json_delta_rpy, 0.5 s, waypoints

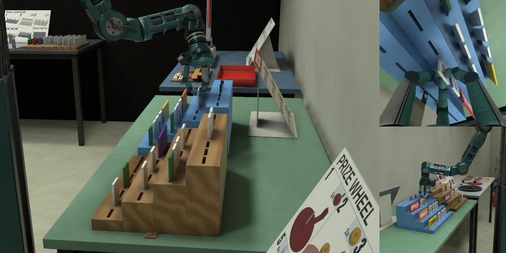R 510 31 164, 2 5 -100, -18 98 5, 9, tips 0 -14 152, 10 6 151, -12 7 153. Base. Camera 143 -1437 519, 21 93 -30, 97 -22 -1

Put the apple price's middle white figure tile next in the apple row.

{"arm": {"position": {"x": -0.9, "y": -0.2, "z": -6.7}, "grip": 0.11, "thumb": {"thumb_x": 0.0, "thumb_y": -3.3, "thumb_z": -0.6}, "index": {"index_x": 3.7, "index_y": 2.0, "index_z": 0.6}, "middle": {"middle_x": -3.9, "middle_y": 2.5, "middle_z": 0.2}}}
